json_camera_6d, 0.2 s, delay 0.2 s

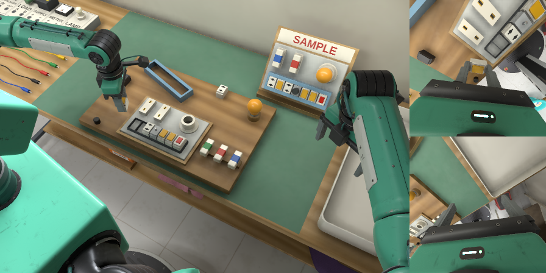R 306 36 850, 4 58 81, 56 66 -50, 110. L -247 -103 1116, 5 58 81, -1 81 -58, 39. Camera 942, -4 -58 -81
{"right": {"position": [0.306, 0.036, 0.850], "rotation": [0.829, -0.473, 0.300, 0.559, 0.661, -0.501], "gripper": 0.110}, "left": {"position": [-0.247, -0.103, 1.116], "rotation": [0.999, -0.019, -0.042, -0.009, 0.812, -0.583], "gripper": 0.039}}

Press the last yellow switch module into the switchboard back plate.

{"right": {"position": [0.306, 0.036, 0.850], "rotation": [0.829, -0.472, 0.300, 0.559, 0.662, -0.500], "gripper": 0.110}, "left": {"position": [-0.199, -0.065, 1.091], "rotation": [0.898, 0.333, -0.286, -0.437, 0.742, -0.508], "gripper": 0.029}}
